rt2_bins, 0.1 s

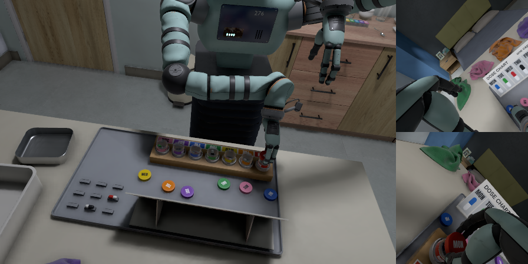R 487 62 91, 0 0 -100, 99 -15 0, 34, tips 13 15 104, 18 61 105, 4 62 105. L 474 108 391, 0 0 -100, -100 0 0, 81, tips 13 10 103, 18 -89 104, 3 -90 105. Base. Camera 1042 -196 721, -71 5 -70, 0 100 7

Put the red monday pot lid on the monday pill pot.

0 129 128 126 130 140 128 194 128 128 128 128 128 128 128 128 128 128 128 128 128 128 128 0 128 128 128 128 128 128 128 128 128 128 128 128
